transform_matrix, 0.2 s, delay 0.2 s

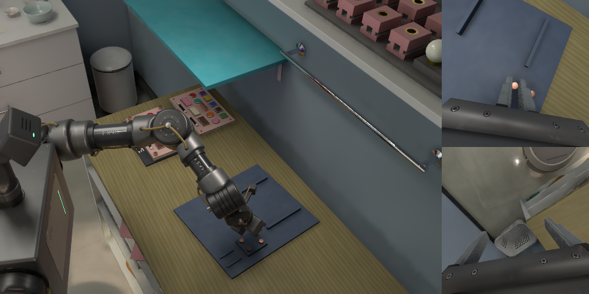R 416 -452 257, 0 0 -100, 0 100 0, 110. L 654 106 50, 36 32 -88, 66 -75 0, 13. Base. Camera 421 -803 1289, 10 71 -69, 99 -14 0
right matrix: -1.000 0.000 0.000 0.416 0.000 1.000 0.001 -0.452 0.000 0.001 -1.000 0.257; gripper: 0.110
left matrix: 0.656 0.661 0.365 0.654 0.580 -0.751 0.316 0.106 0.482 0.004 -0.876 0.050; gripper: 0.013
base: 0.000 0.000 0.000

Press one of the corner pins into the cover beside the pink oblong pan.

right matrix: -1.000 0.000 0.000 0.417 0.000 1.000 0.000 -0.451 0.000 0.000 -1.000 0.257
left matrix: 0.665 0.654 0.360 0.634 0.574 -0.756 0.314 0.179 0.477 -0.002 -0.879 0.056; gripper: 0.000
